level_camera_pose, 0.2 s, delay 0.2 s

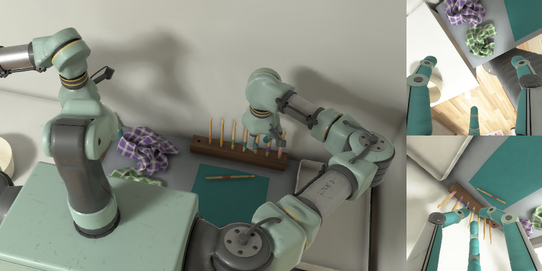R 154 1005 845, 5 98 18, -100 5 2, 22, tips 0 -19 146, 16 10 146, -16 9 146. L -279 889 787, 0 100 0, 97 0 -24, 142, tips 0 82 147, 71 -41 147, -71 -41 147. Camera 1205, 0 76 65, 100 0 0
R539751461505598518400505502022t500500500i500500500m500500500 L430722447500600500597500476142t500500500i500500500m500500500

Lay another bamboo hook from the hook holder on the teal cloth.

R542751463504597523406496534024t500499500
